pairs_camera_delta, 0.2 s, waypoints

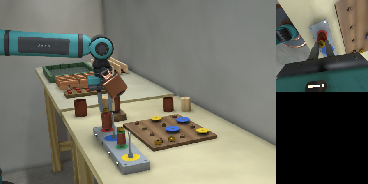R -120 57 1471, 5 97 24, 98 -10 17, 22. Camera 517, -5 -97 -24

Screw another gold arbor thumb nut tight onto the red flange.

position x=+0 y=+1 z=+1 rotation rx=+1.8 ry=+34.9 rz=+8.7 grip=-22
